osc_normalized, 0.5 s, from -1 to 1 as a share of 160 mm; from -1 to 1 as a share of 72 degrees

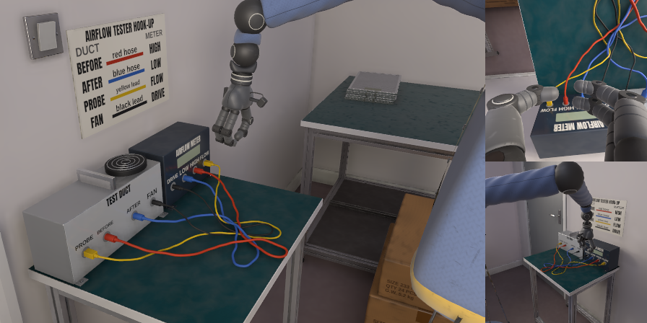R 831 -219 184, 9 7 -99, -14 99 6, 23, tips 0 -23 158, 15 22 160, -15 22 160. Camera 17 696 685, 59 -69 -42, -76 -65 1

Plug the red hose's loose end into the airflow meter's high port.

[-0.016, -0.005, 0.013, 0.000, 0.000, 0.000, 0.70, 0.000, 0.000, 0.000, 0.000, 0.000, 0.000, 0.000, 0.000, 0.000]
